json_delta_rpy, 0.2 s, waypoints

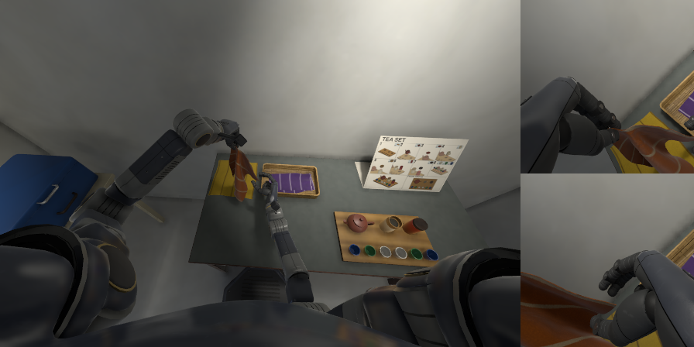R 515 36 213, 62 78 -9, 78 -62 0, 34, tips 15 22 124, 24 71 125, 7 71 125, -10 40 66, -22 40 59. L 532 119 408, 13 -4 -99, -95 27 -14, 0, tips 15 -40 125, 23 -49 125, 6 -48 126, -10 -43 56, -22 -42 51. Base. Head 3 56. Camera 103 4 870, 56 3 -83, 5 -100 0

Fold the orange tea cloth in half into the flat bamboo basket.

{"right": {"position": {"x": 0.9, "y": -0.4, "z": 0.6}, "grip": 0.36, "thumb": {"thumb_x": 0.0, "thumb_y": -0.3, "thumb_z": 0.4}, "index": {"index_x": 0.0, "index_y": 0.1, "index_z": 0.0}, "middle": {"middle_x": 0.0, "middle_y": 0.8, "middle_z": 0.2}, "ring": {"ring_x": 0.0, "ring_y": 0.1, "ring_z": 0.3}, "little": {"little_x": 0.5, "little_y": -0.2, "little_z": -1.4}}, "left": {"position": {"x": 0.6, "y": -0.2, "z": -0.2}, "rotation": {"roll": 0.1, "pitch": 0.1, "yaw": -0.2}, "thumb": {"thumb_x": 2.4, "thumb_y": -23.9, "thumb_z": -10.0}, "index": {"index_x": -3.2, "index_y": 11.8, "index_z": -5.0}, "middle": {"middle_x": -0.7, "middle_y": 11.9, "middle_z": -6.8}, "ring": {"ring_x": -0.1, "ring_y": -0.3, "ring_z": -0.3}, "little": {"little_x": 0.7, "little_y": 0.7, "little_z": -0.3}}, "base": {"forward": 0.0, "left": -0.5, "turn_left": 0.0}}
